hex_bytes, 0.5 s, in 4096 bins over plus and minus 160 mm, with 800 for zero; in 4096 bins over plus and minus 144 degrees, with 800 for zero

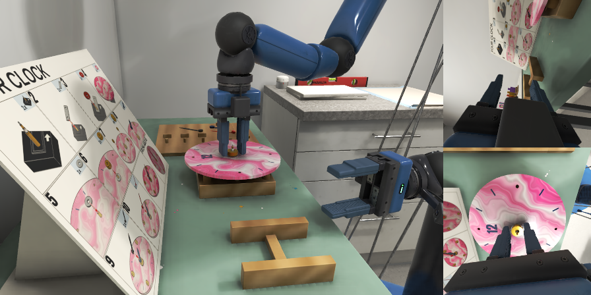R 26 233 605, 0 100 0, 95 0 31, 29. L 182 237 430, -94 0 -33, 0 100 0, 60. Base. Camera 1157, 0 36 93, 100 -1 0

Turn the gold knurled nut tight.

8007FC7F47FE7FE4A0AFB8008008008008008005D8800800800
